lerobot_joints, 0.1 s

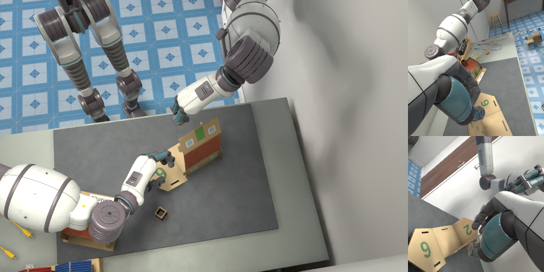R joints 80 37 -88 76 -33 69 64, 662 -33 1027, 3 55 -83, -60 68 43, 32, tips 22 32 153, 30 84 154, 6 84 155. L joints 59 34 -34 102 93 -97 -30, 591 106 1171, -14 -3 -99, -4 100 -2, 30, tips 21 -32 153, 30 -83 154, 6 -83 154. Torso joints 569. Base. Camera 979 -133 2147, -29 22 -93, 53 85 3
{"right_j1.pos": 79.7, "right_j2.pos": 37.3, "right_j3.pos": -88.2, "right_j4.pos": 76.4, "right_j5.pos": -32.7, "right_j6.pos": 68.7, "right_j7.pos": 64.1, "right_grip.pos": 27, "right_thumb_x.pos": 21.5, "right_thumb_y.pos": 32.1, "right_thumb_z.pos": 152.9, "right_index_x.pos": 29.9, "right_index_y.pos": 84.2, "right_index_z.pos": 154.3, "right_middle_x.pos": 5.6, "right_middle_y.pos": 84.0, "right_middle_z.pos": 154.9, "left_j1.pos": 59.0, "left_j2.pos": 34.3, "left_j3.pos": -34.2, "left_j4.pos": 101.8, "left_j5.pos": 92.8, "left_j6.pos": -97.5, "left_j7.pos": -30.4, "left_grip.pos": 26, "left_thumb_x.pos": 21.4, "left_thumb_y.pos": -32.5, "left_thumb_z.pos": 153.4, "left_index_x.pos": 29.8, "left_index_y.pos": -83.4, "left_index_z.pos": 154.3, "left_middle_x.pos": 6.0, "left_middle_y.pos": -83.2, "left_middle_z.pos": 154.3, "t1.pos": 568.8, "forward.pos": 0.0, "left.pos": 0.0, "turn_left.pos": 0.0}

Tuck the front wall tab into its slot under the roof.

{"right_j1.pos": 80.1, "right_j2.pos": 32.7, "right_j3.pos": -87.1, "right_j4.pos": 71.2, "right_j5.pos": -37.6, "right_j6.pos": 80.2, "right_j7.pos": 47.6, "right_grip.pos": 26, "right_thumb_x.pos": 22.1, "right_thumb_y.pos": 32.2, "right_thumb_z.pos": 152.3, "right_index_x.pos": 29.9, "right_index_y.pos": 84.1, "right_index_z.pos": 154.3, "right_middle_x.pos": 5.6, "right_middle_y.pos": 83.9, "right_middle_z.pos": 154.9, "left_j1.pos": 59.3, "left_j2.pos": 34.1, "left_j3.pos": -34.4, "left_j4.pos": 101.5, "left_j5.pos": 92.8, "left_j6.pos": -97.8, "left_j7.pos": -30.6, "left_grip.pos": 25, "left_thumb_x.pos": 21.5, "left_thumb_y.pos": -32.7, "left_thumb_z.pos": 153.9, "left_index_x.pos": 29.8, "left_index_y.pos": -83.2, "left_index_z.pos": 154.0, "left_middle_x.pos": 5.9, "left_middle_y.pos": -83.2, "left_middle_z.pos": 154.3, "t1.pos": 568.9, "forward.pos": -0.1, "left.pos": 0.2, "turn_left.pos": 0.0}
